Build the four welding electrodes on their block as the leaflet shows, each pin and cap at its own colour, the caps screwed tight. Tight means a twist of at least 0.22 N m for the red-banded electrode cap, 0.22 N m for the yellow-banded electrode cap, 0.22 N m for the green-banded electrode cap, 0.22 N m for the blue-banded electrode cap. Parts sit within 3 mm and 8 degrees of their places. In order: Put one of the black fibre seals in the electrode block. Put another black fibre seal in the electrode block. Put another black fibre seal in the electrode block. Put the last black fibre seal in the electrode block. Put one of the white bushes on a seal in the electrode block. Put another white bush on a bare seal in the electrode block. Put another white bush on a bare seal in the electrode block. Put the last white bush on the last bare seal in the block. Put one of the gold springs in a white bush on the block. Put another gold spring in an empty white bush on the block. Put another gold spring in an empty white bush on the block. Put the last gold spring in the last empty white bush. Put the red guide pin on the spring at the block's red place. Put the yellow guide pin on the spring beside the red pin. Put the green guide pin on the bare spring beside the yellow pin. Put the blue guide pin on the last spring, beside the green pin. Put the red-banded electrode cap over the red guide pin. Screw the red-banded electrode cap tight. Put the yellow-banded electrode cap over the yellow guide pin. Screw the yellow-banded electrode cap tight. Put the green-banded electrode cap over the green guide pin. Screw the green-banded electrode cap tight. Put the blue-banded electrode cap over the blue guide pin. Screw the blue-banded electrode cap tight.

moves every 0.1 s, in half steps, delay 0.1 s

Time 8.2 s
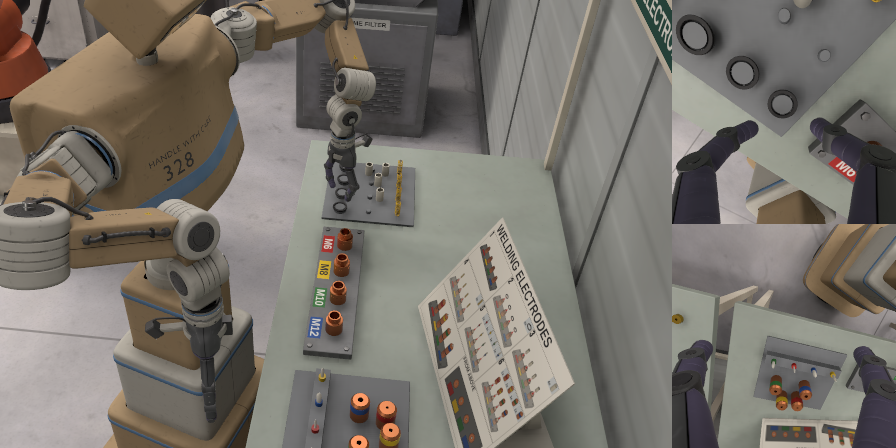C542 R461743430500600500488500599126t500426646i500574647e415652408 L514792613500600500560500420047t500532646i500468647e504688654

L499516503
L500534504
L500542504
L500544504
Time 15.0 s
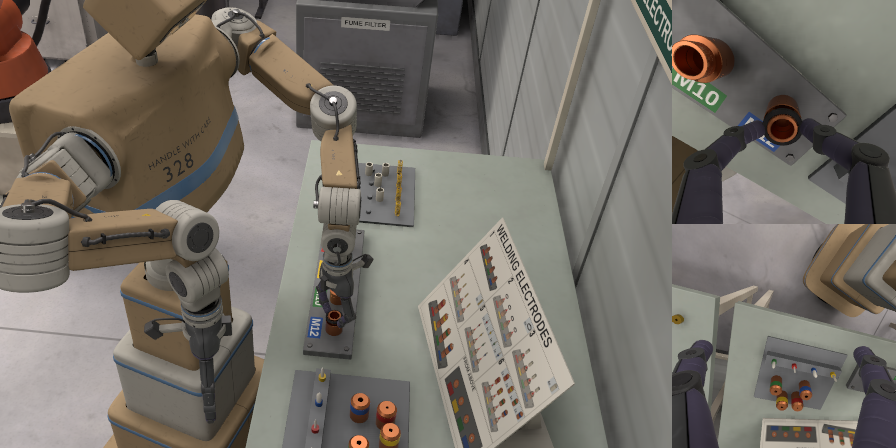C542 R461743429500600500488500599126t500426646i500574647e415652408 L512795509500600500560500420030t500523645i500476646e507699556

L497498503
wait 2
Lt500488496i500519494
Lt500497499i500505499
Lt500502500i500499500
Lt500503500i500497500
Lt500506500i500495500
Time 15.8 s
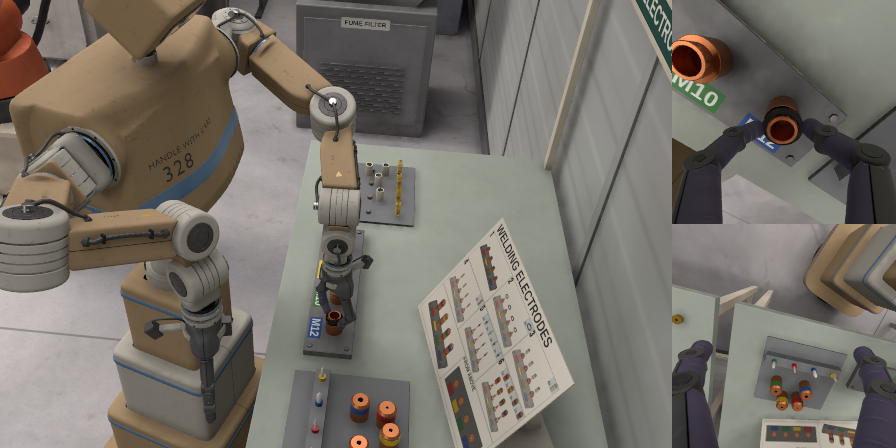C542 R461743429500600500488500599126t500426646i500574647e415652408 L512796509500600500560500420034t500525646i500474646e507699556

Lt500507500i500494500
Li500496500
Lt500502500i500498500
L498492505
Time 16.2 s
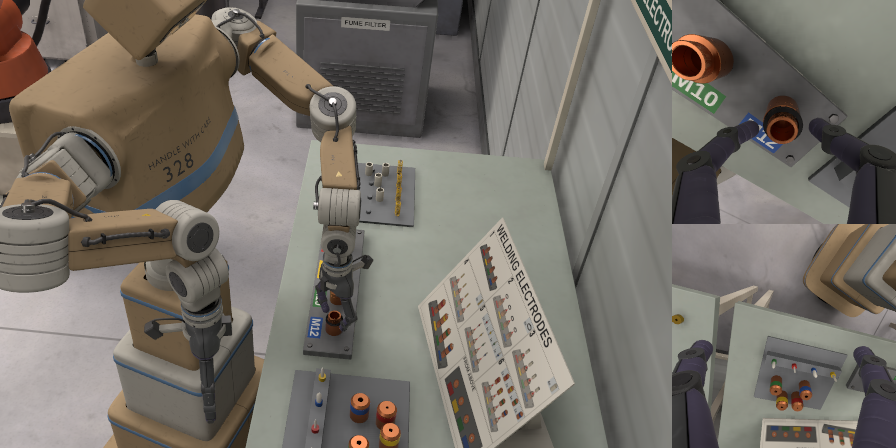C542 R461743429500600500488500599126t500426646i500574647e415652408 L512796509500600500560500420046t500532646i500469646e507699556

L498474505
L499456513t500501500i500499500
L501446539
L501452569
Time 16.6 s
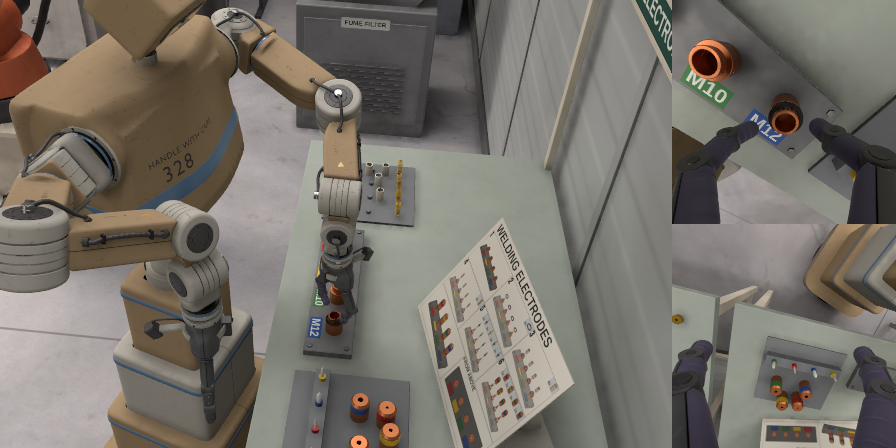C542 R461743429500600500488500599126t500426646i500574647e415652408 L512790511500600500560500420046t500532646i500469646e509696558

L502474591
L503492603
L502502606
L503504603
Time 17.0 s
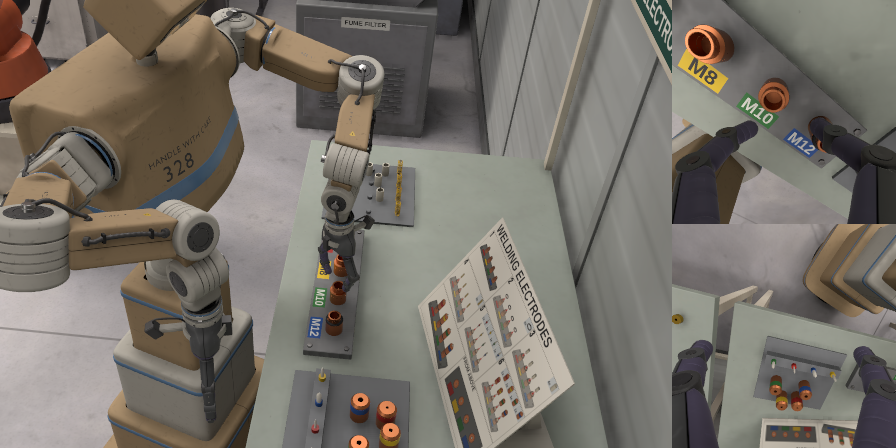C542 R461743430500600500488500599126t500426646i500574647e415652408 L513785531501600499560499420048t500532646i500468646e520692575

L503504603
L503504608e515494591
L502504606
L502504606
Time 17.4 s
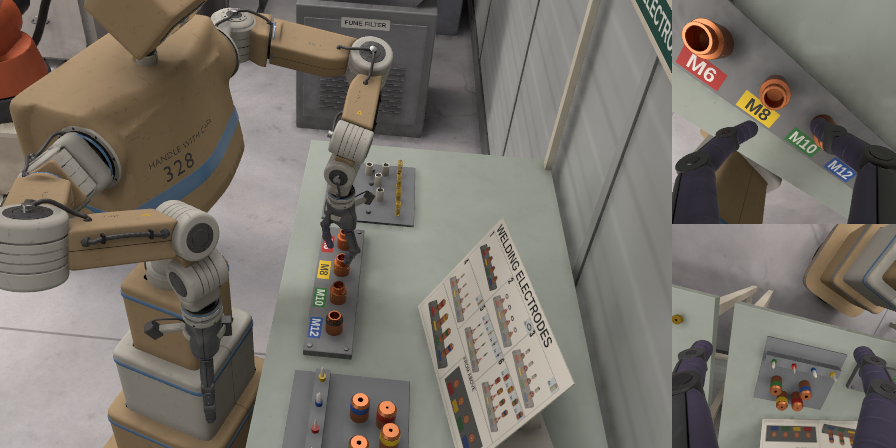C542 R461743429500600500488500599126t500426646i500574647e415652408 L514786553501600500560499420048t500532646i500468646e525692596

L504504605
L504504605
L503504603
L502504601
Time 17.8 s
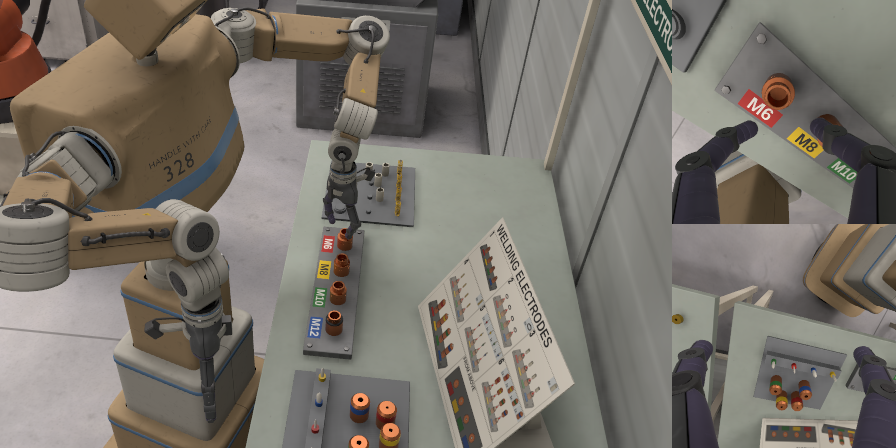C542 R461743430500600500488500599126t500426646i500574647e415652408 L514788576500600500560500420048t500532646i500468646e523691618

L502504601
L504504605
L503504603e446488588
L503504603e441486582
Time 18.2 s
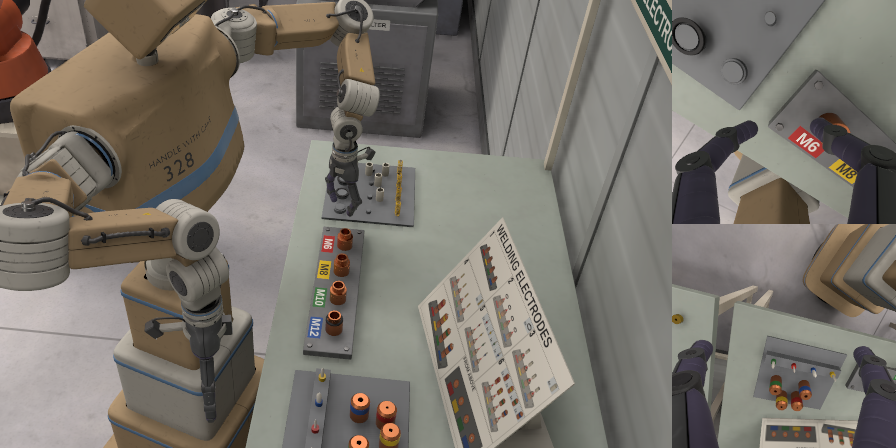C542 R461743430500600500488500599126t500426646i500574647e415653408 L515789598500600500560500420048t500532646i500468646e514690640

L504502601e439484572
L503504599e435490567
L501504584e445494550
L500504565
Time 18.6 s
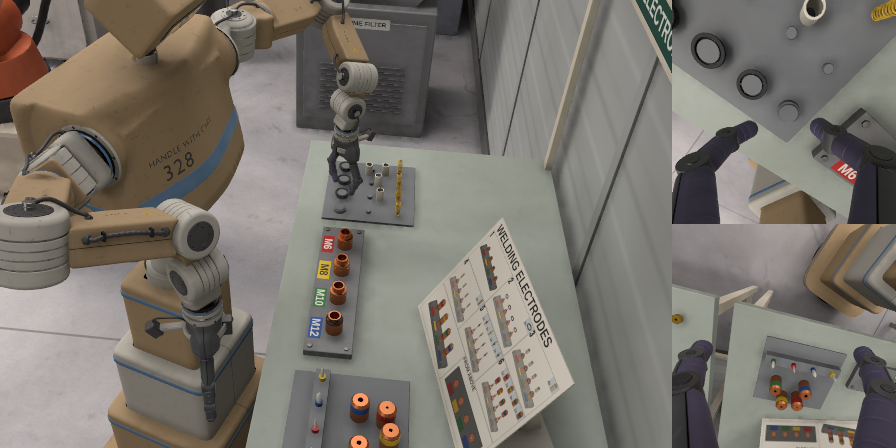C542 R461743430500600500488500599126t500426646i500574647e415652408 L516790619500600500560500420048t500532646i500468646e500687657

L500504541
L499506529
L498506516
L498504505
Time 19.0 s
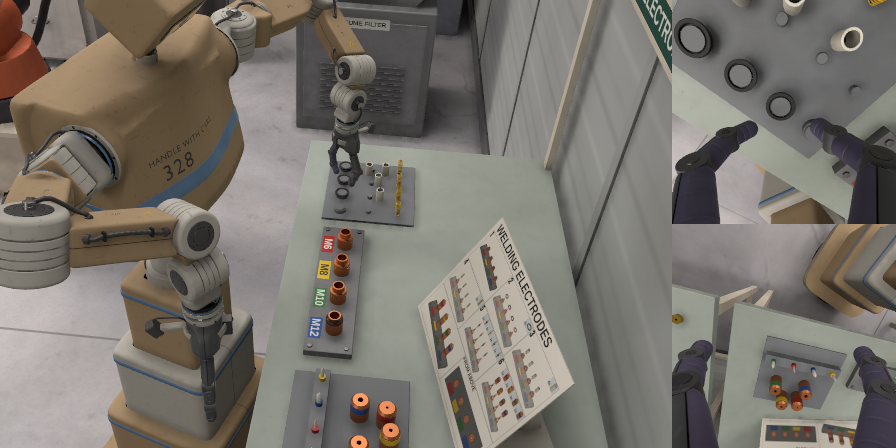C542 R461743430500600500488500599126t500426646i500574647e416652408 L517792628500600500560500420048t500532646i500468646e493687662

hold
hold
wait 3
L498498496
L498498494
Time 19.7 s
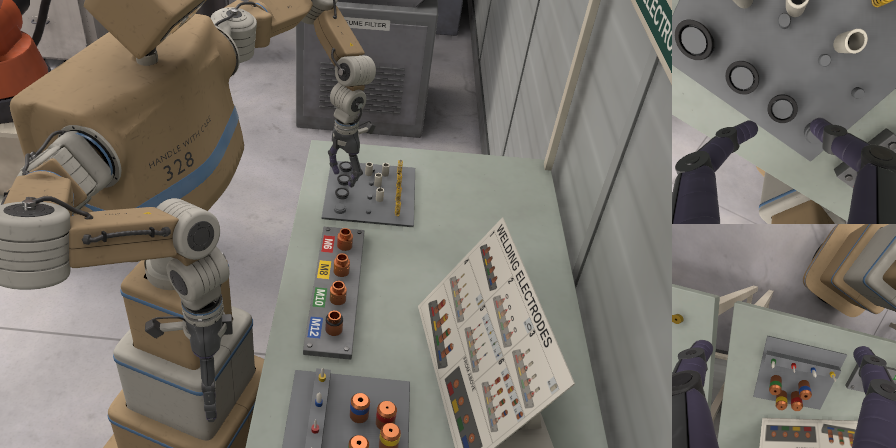C542 R461743430500600500488500599126t500426646i500574647e416652408 L517793629500600500560500420048t500532646i500468646e493687663

L497496497
hold
hold
L496514502
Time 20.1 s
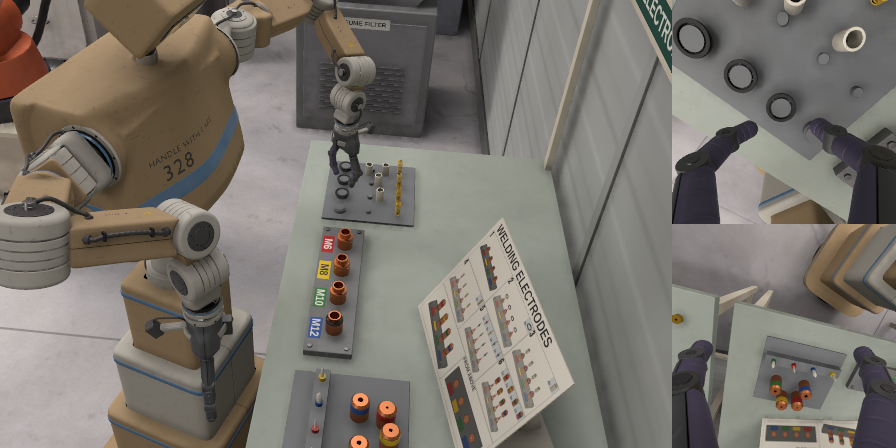C542 R461743430500600500488500599126t500426646i500574647e416652408 L517793628500600500560500420048t500532646i500468646e494687662

L495532504
L495540504
L496540502
L496532500
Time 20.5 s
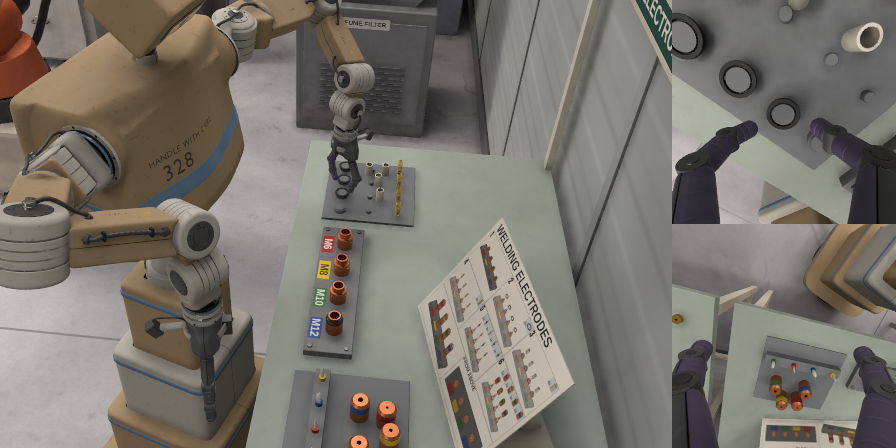C542 R461743430500600500488500599126t500426646i500574647e416652408 L516799629500600500560500420048t500532646i500468646e496689660

L497522499t500495500i500506500
L498512501t500498500i500504500
L497506499t500488497i500519495
Lt500496500i500505500
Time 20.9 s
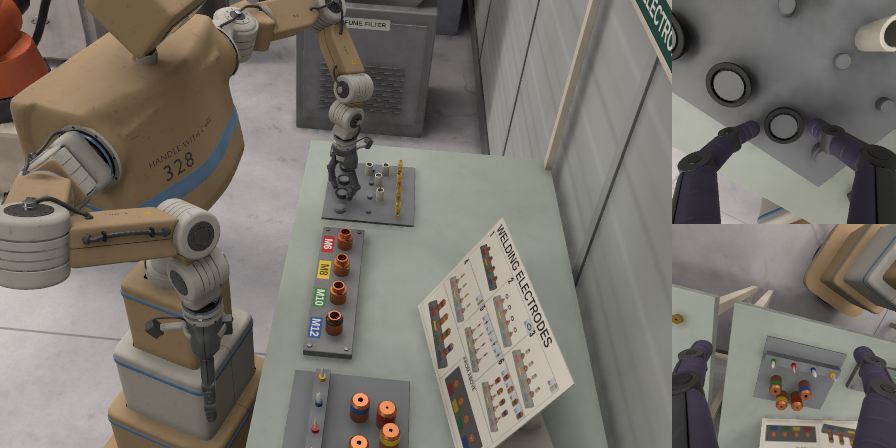C542 R461743430500600500488500599126t500426646i500574647e415652408 L516805629500600500560500420042t500529646i500471646e498692658

Lt500497501i500503501
Lt500493499i500510498
Lt500481493i500528488
Lt500472487i500541478
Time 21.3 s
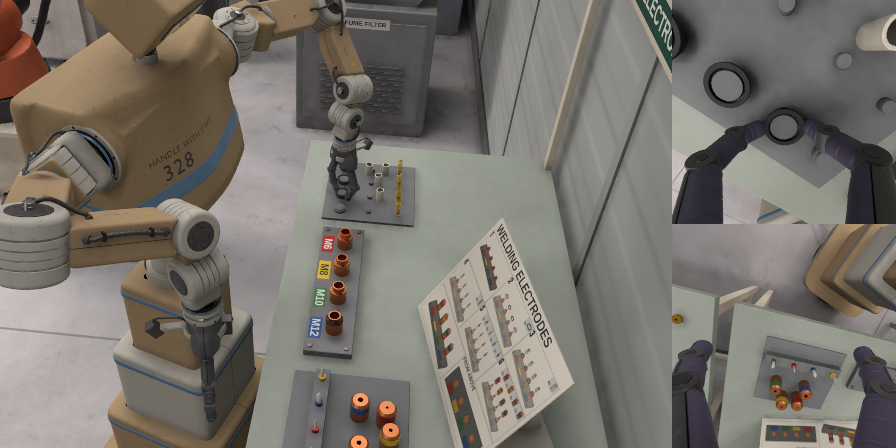C542 R461743430500600500488500599126t500426646i500574647e415652408 L516805628500600500560500420034t500526646i500476646e498692658

Lt500475489i500536481
Lt500475490i500536482
Lt500476491i500535484
L498494501t500477491
L497478499i500534484
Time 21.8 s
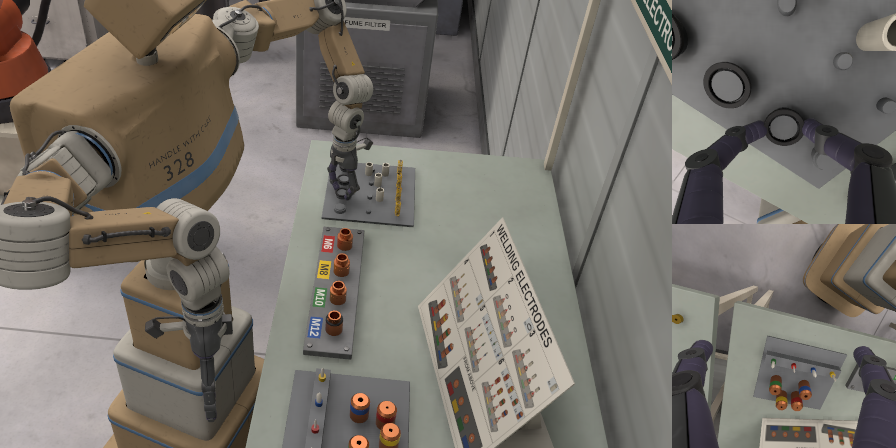C542 R461743430500600500488500599126t500426646i500574647e416652408 L516805629500600500560500420030t500524645i500477645e498692658

L497460493
L496448465
L496446434t500478492i500534485
L496458410i500533485
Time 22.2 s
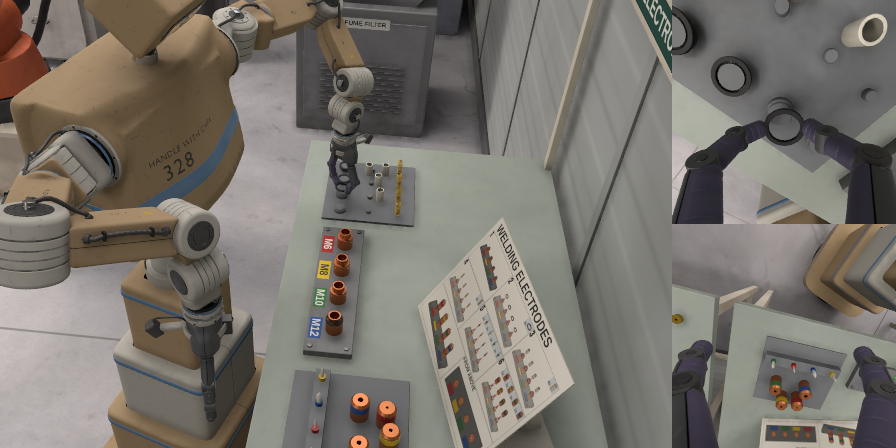C542 R461743430500600500488500599126t500426646i500574647e415652408 L516798626500600500560500420030t500524645i500477645e497689660

L496472399
L496482399t500478492
L495482398
L494482400e562500410
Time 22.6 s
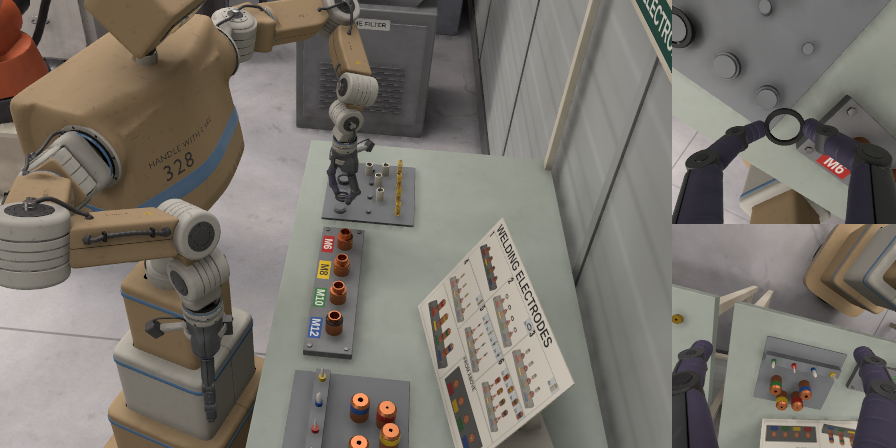C542 R461743430500600500488500599126t500426646i500574647e416652408 L516792608500600500560500420030t500524645i500478645e508691648

L493482398t500479492i500532486
L493488398
L494492396
L496496399
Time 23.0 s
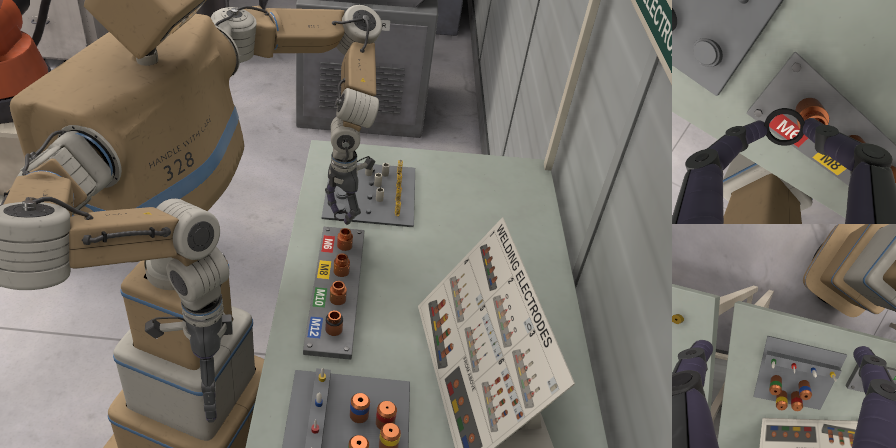C542 R461743430500600500488500599126t500426646i500574647e416652408 L515789583500600500560500420030t500524645i500478645e520691628

L496496399
L494496400
L493496398
L495496398
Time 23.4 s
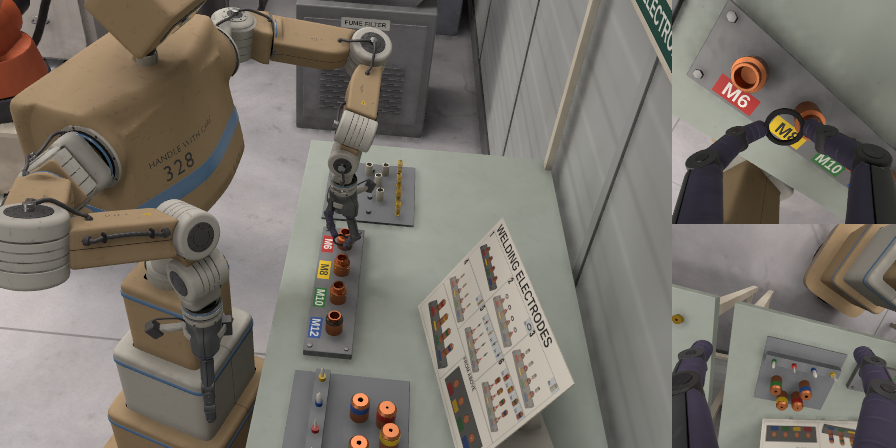C542 R461743430500600500488500599126t500426646i500574647e415652408 L514788561500600501560501420030t500524645i500478646e525693606

L496498404
L496502419
L497504436
L499506457497500499500
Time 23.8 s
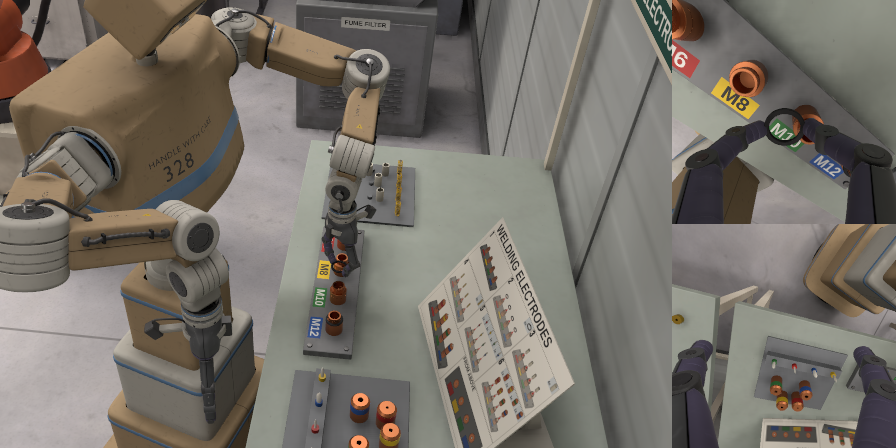C542 R461743429500600500488500599126t500426646i500574647e415652408 L514789541500600501560501420030t500524645i500478645e522695585

L498510475
L498510490
L499506498
L498502501
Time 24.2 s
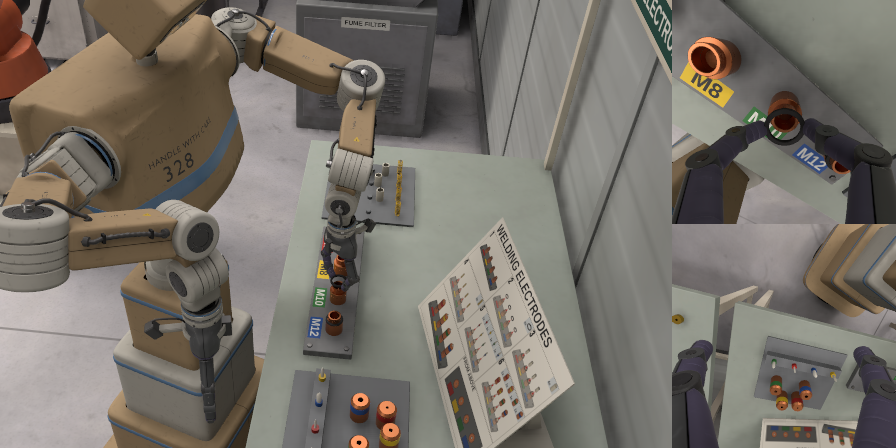C542 R461743429500600500488500599126t500426646i500574647e415652408 L513791532500600500560500420030t500524645i500478646e520697579

hold
L499498503
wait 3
L500498504
L499498507
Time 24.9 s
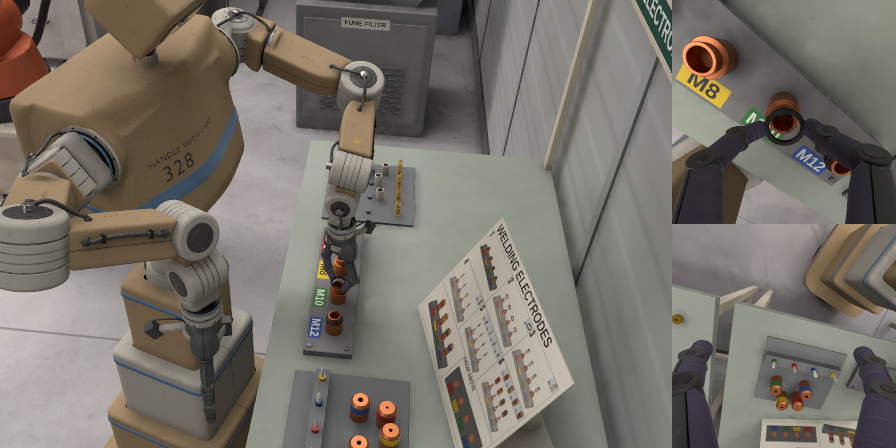C542 R461743429500600500488500599126t500426646i500574647e415652408 L514792532500600500560500420030t500524645i500478645e520697579

hold
hold
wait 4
L499500503
L498502501
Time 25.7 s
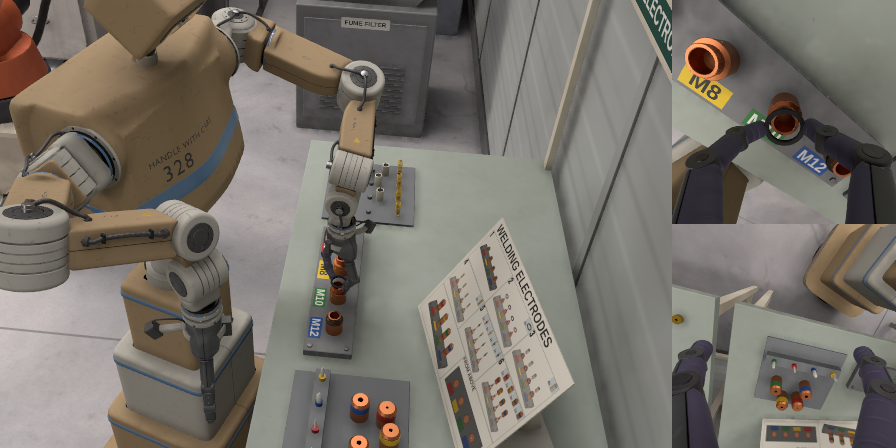C542 R461743429500600500488500599126t500426646i500574647e415652408 L514792532500600500560500420030t500524645i500478645e520697579

L496504502
L497506503
L499504503
L499502503
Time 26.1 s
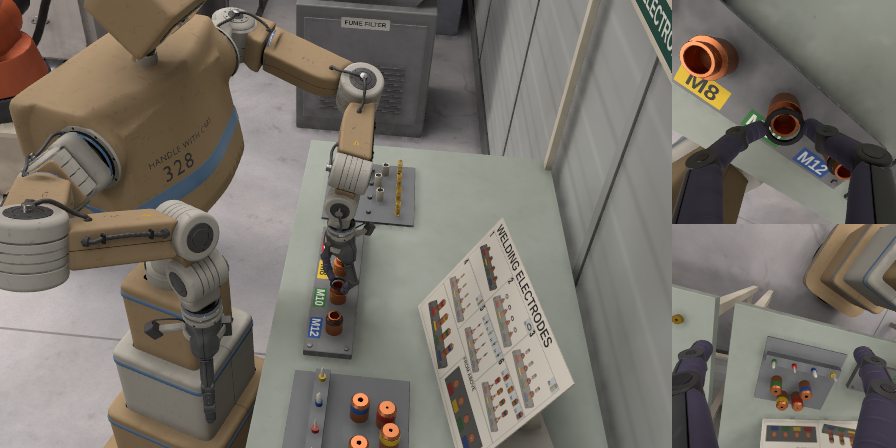C542 R461743429500600500488500599126t500426646i500574647e415652408 L513793532500600500560500420030t500524645i500478645e520698579

L499502503
L499502503
L499504503
L497504503
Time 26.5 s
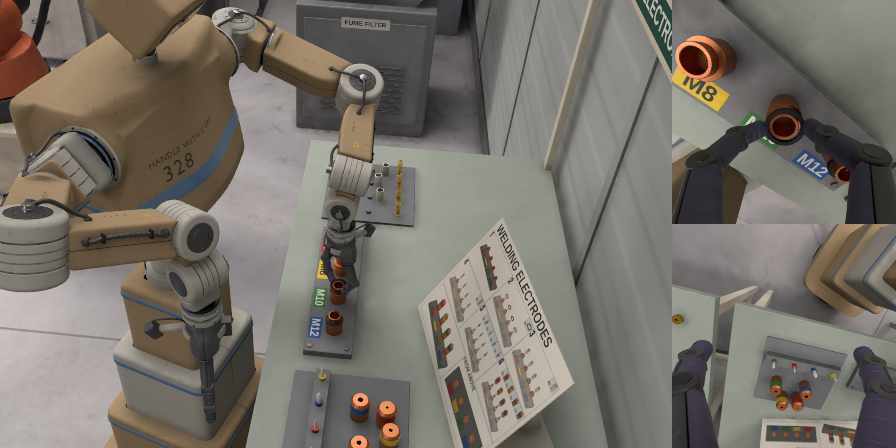C542 R461743429500600500488500599126t500426646i500574647e415652408 L514794532500600500560500420030t500524645i500478646e520699579

L497504503
L499504503
L499504503
hold
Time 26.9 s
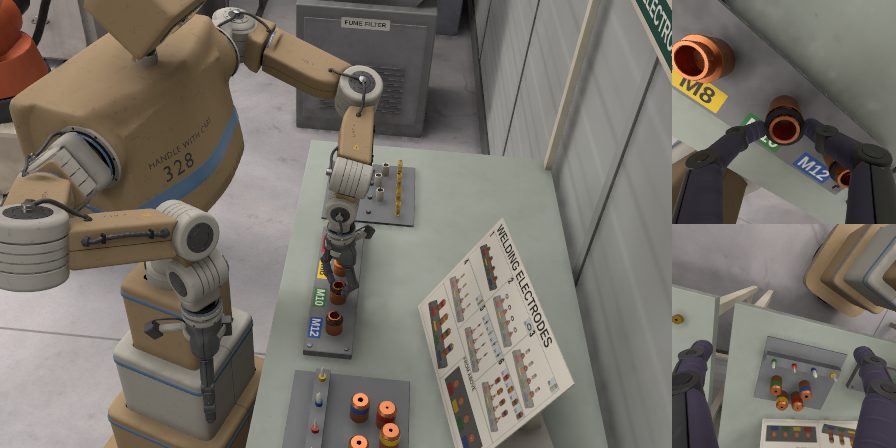C542 R461743429500600500488500599126t500426646i500574647e415652408 L513796532500600500560500420030t500524645i500478646e519700578

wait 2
Lt500489497i500517495
Lt500501500i500501500
Lt500502500i500498500
Lt500504500i500496500
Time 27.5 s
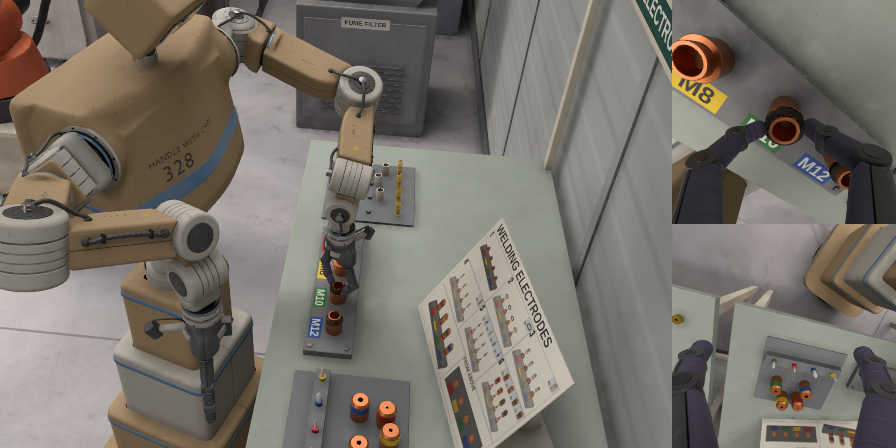C542 R461743429500600500488500599126t500426646i500574647e415652408 L513796532500600500560500420033t500526645i500477646e519700578

Lt500504500i500496500
Lt500503500
Li500496500
hold
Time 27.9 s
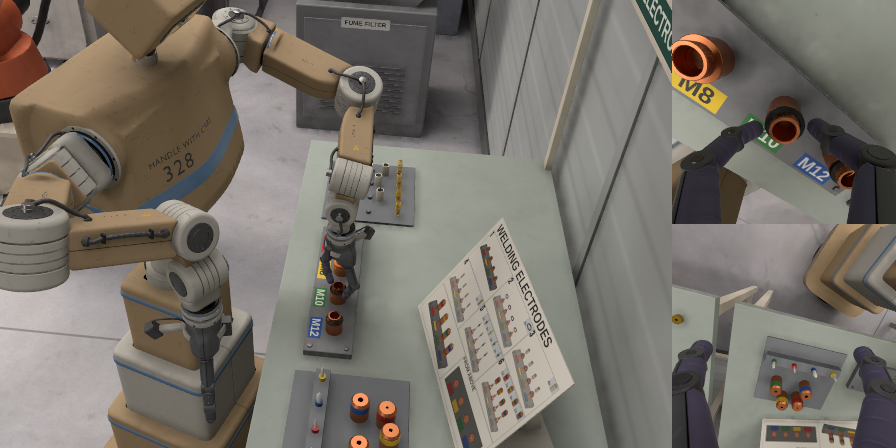C542 R461743429500600500488500599126t500426646i500574647e415652408 L513796532500600500560500420041t500530645i500473646e519700578

L499486503t500501500
L499468503i500498500
L498452520t500502501i500498501e513466516
L501446552
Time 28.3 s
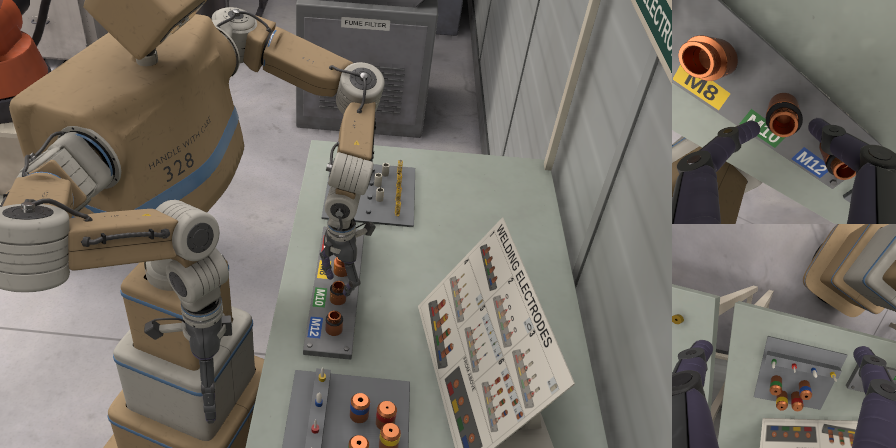C542 R461743429500600500488500599126t500426646i500574647e415652408 L513792532500600500560500420045t500531645i500470646e520698579

L502458582
L504482601
L504498605
L503504608
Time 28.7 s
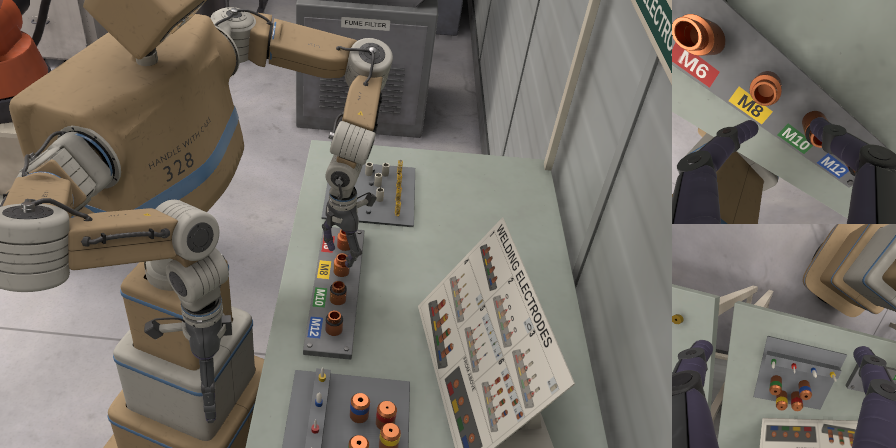C542 R461743430500600500488500599126t500426646i500574647e415652408 L514785550500600499560499420048t500532646i500468647e524692594

L501504608
L502504610
L503504608
L503506608
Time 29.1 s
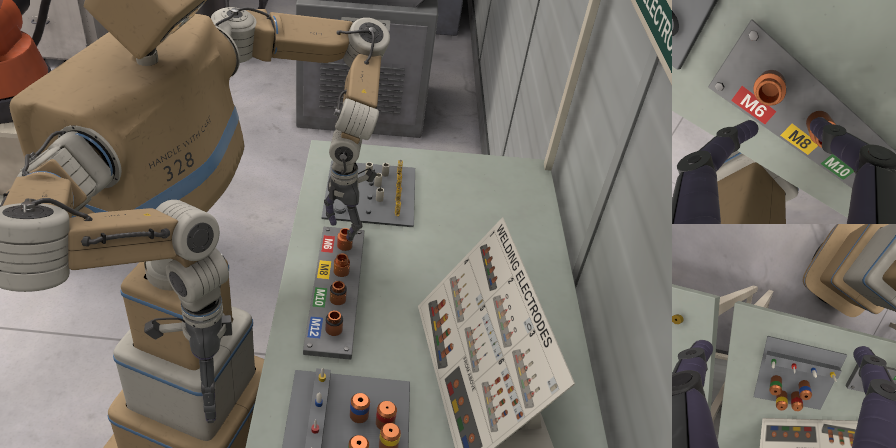C542 R461743430500600500488500599126t500426646i500574647e415652408 L515787573500600499560499420048t500532646i500468647e523692617

L505504607e463488596
L504504605e456486591
L503504603
L501504604
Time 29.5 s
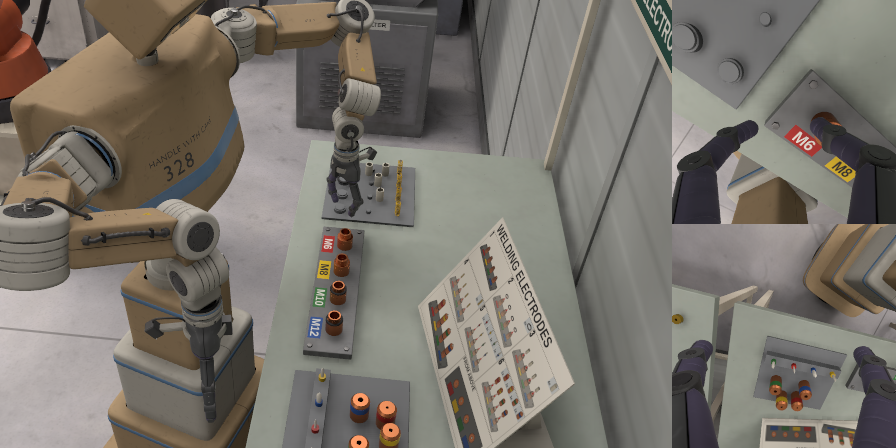C542 R461743430500600500488500599126t500426646i500574647e415653408 L516788596500600499560500420048t500532646i500468647e515690639

L502504606
L502504606
L503504603
L503502603
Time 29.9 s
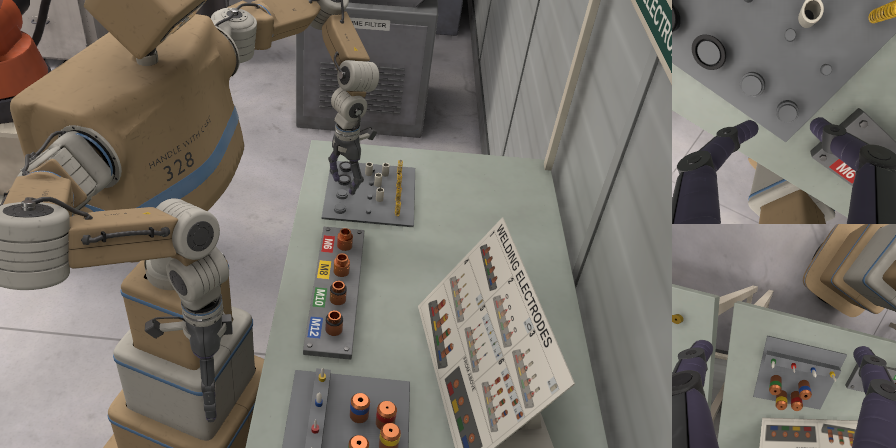C542 R461743430500600500488500599126t500426646i500574647e415653408 L517789620500600499560500420048t500532646i500468647e500688658

L502504595
L500504581
L500504561
L500506539
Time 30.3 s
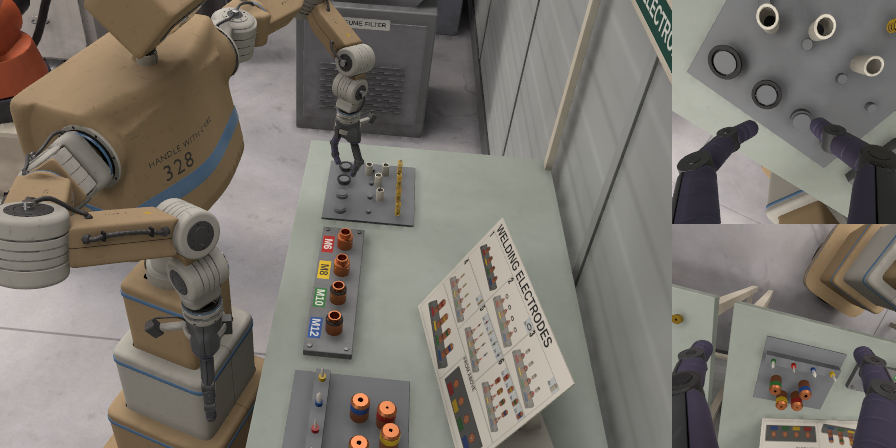C542 R461743430500600500488500599126t500426646i500574647e415653408 L518791639500600499560500420048t500532646i500468647e487686666

L499506522
L498504512
L500502504
hold
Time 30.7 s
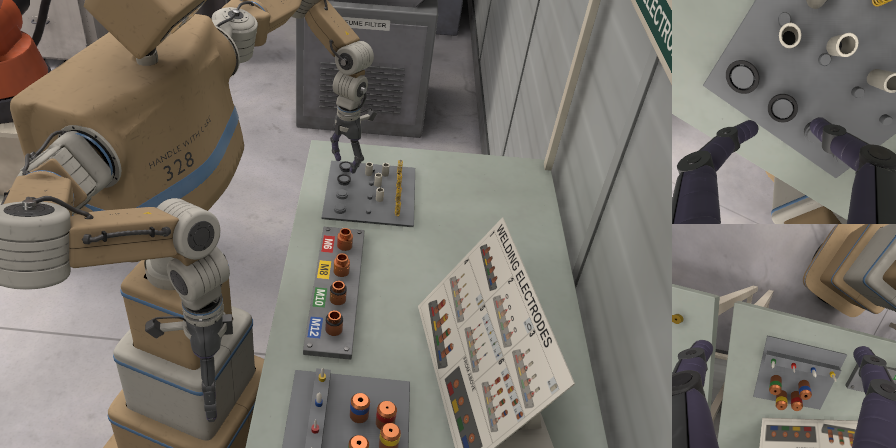C542 R461743430500600500488500599126t500426646i500574647e416653408 L518793643500600500560500420048t500532646i500468647e485686667

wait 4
L496496495
hold
hold
hold
